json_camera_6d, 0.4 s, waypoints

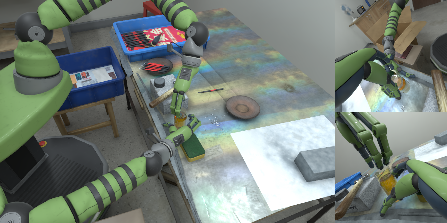R 39 41 968, -3 -35 94, 96 -26 -7, 88, tips 15 -11 143, 23 92 144, 6 93 144. L 46 -23 901, 0 69 72, 30 -69 66, 67, tips 15 0 145, 23 -82 144, 6 -82 144. Camera 1462, 0 -69 -72
{"right": {"position": [0.039, 0.041, 0.968], "rotation": [-0.271, -0.900, -0.342, 0.962, -0.264, -0.067], "gripper": 0.088, "thumb": [0.015, -0.011, 0.143], "index": [0.023, 0.092, 0.144], "middle": [0.006, 0.093, 0.144]}, "left": {"position": [0.046, -0.023, 0.901], "rotation": [-0.955, -0.217, 0.203, 0.298, -0.688, 0.662], "gripper": 0.067, "thumb": [0.015, 0.000, 0.145], "index": [0.023, -0.082, 0.144], "middle": [0.006, -0.082, 0.144]}}

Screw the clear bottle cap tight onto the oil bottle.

{"right": {"position": [0.062, 0.052, 0.933], "rotation": [-0.276, -0.898, -0.344, 0.960, -0.273, -0.058], "gripper": 0.088, "thumb": [0.016, -0.011, 0.143], "index": [0.023, 0.092, 0.144], "middle": [0.006, 0.093, 0.144]}, "left": {"position": [0.037, -0.108, 0.876], "rotation": [-0.999, -0.035, 0.029, 0.045, -0.720, 0.692], "gripper": 0.070, "thumb": [0.015, 0.002, 0.145], "index": [0.023, -0.083, 0.144], "middle": [0.007, -0.084, 0.144]}}
